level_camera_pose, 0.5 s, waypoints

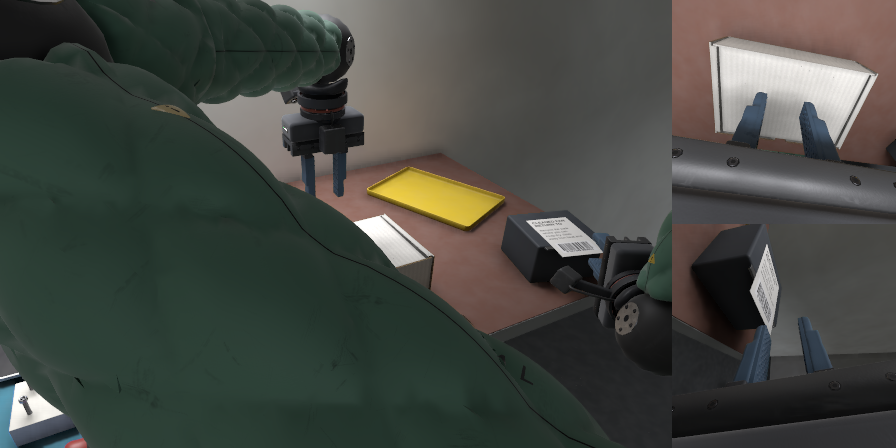R 385 388 583, 18 15 97, -3 -99 16, 30. L -18 328 666, 1 100 0, 92 -1 39, 35. Base. Camera 1317, 0 50 86, 100 0 0
R596597396518515597497401516030 L495582417501600500592499539035 B500500500

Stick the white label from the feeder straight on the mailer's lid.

R597604402518514597497401515030
